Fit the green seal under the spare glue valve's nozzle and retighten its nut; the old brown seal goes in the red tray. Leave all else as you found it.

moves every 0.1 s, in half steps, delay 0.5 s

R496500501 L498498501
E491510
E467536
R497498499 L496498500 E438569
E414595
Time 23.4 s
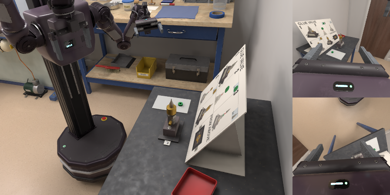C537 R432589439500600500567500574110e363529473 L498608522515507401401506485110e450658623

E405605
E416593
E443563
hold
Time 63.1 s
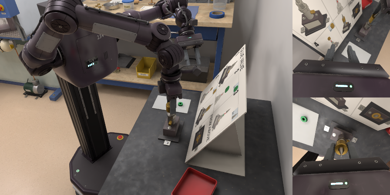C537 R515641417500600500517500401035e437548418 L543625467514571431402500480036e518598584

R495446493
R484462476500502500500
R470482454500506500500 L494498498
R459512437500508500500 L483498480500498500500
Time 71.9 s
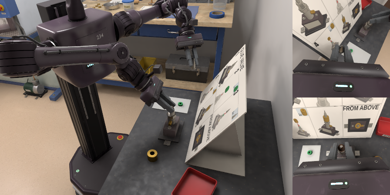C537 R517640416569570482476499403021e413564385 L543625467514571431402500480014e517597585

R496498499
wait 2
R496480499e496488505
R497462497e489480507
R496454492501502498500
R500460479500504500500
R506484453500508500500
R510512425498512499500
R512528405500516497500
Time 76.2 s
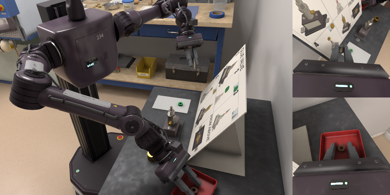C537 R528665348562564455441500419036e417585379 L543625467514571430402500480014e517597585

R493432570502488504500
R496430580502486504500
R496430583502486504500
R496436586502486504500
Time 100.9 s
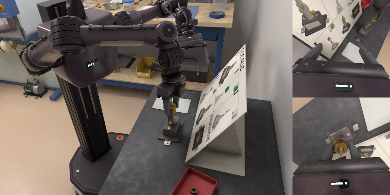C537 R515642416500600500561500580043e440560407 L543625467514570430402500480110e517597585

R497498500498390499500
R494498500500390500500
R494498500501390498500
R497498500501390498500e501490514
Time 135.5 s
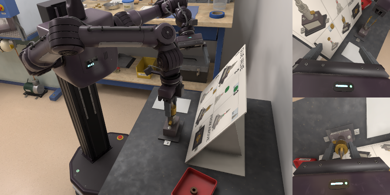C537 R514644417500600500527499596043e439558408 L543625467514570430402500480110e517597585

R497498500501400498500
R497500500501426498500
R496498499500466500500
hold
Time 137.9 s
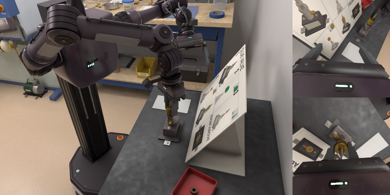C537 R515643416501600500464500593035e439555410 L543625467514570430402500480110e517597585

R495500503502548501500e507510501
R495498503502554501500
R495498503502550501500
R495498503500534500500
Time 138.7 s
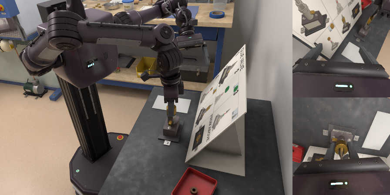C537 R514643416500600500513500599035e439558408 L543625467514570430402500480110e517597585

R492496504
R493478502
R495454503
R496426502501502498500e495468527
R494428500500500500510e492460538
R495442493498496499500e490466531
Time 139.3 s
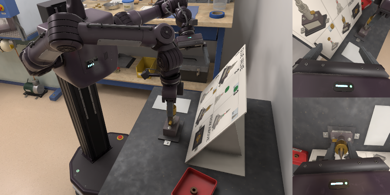C537 R515643416501600500518500598035e439558408 L544625467514570430402500480110e517597585

R494454485497488495513
R489470475492474488500
R486482467486460483513
R483490465481454479500
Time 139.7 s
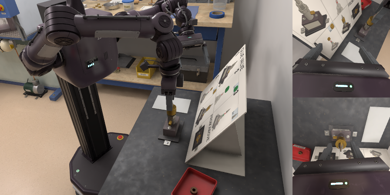C537 R514630417501600500518500598057e437551412 L543625467514570430402500480110e517597585

R484492463480452478512
R484492463478452479500e442484475
R485494462476454482512e446484483
R485492462473454483500
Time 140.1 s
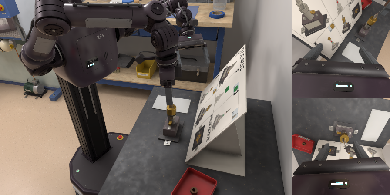C537 R513624412509599495499506600083e429546410 L544625467514570430402500480110e517597585

R482492462473454483500
R481492461472456484500e447508466
R482490462468460486500e453512469
R486492464468462489500e458514472
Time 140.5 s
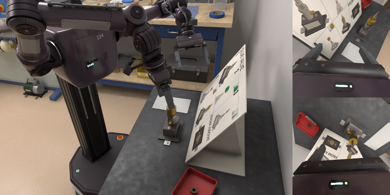C537 R510623404528595485466525591108e416542404 L543625467514570430402500480110e517597585

R487492468469466490500e459520468
R488494477476474491500e468520473
R490496484487484494500
R494496492494492498500
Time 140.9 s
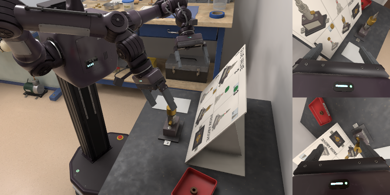C537 R506621394547585475441551563108e403543398 L543625467514570430402500480110e517597585

hold
hold
hold
hold
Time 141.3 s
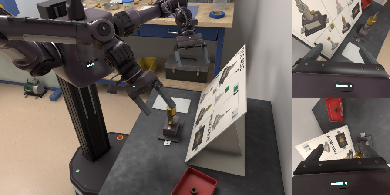C537 R505620390556578472435562545108e395546393 L543625467514570430402500480110e517597585

hold
hold
hold
hold
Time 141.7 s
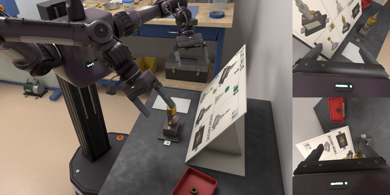C537 R504620390556578472435562543108e395546393 L543625467514570430402500480110e517597585

hold
hold
hold
hold
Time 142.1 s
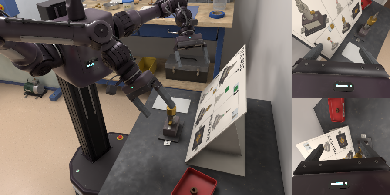C537 R504620390556578472435562543108e395546393 L543625467514570430402500480110e517597585

hold
hold
hold
hold
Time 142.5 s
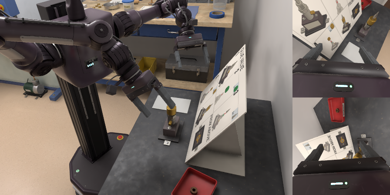C537 R504620390556578472435562543108e395546393 L543625467514570430402500480110e517597585

done
